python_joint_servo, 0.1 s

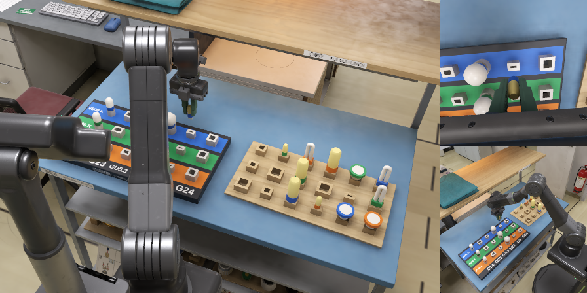R joints -22 49 68 0 63 23, 632 166 997, 0 0 -100, 0 -100 0, 15. Torso joints 527. Base. Camera -411 -335 1997, 66 25 -71, 36 -93 1
arm.servo_j([-0.392, 0.852, 1.185, -0.001, 1.101, 0.398])
arm.gripper.move(0.015)
torso.move(0.527)
base.move(0.000, 0.000, 0.000)

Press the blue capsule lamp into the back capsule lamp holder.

arm.servo_j([-0.392, 0.890, 1.203, -0.001, 1.045, 0.397])
arm.gripper.move(0.000)
